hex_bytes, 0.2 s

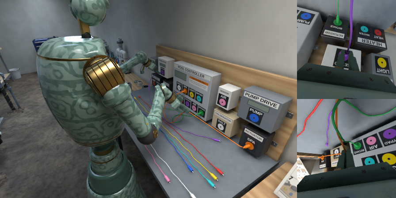R 204 526 792, 72 69 2, -3 1 100, 3. L 53 430 1239, 60 72 34, -47 -2 88, 12. Base. Camera 655, -3 48 88, 100 6 0

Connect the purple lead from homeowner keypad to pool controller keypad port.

800800800800800800FF97BB7ED85C800800800FFF800800800
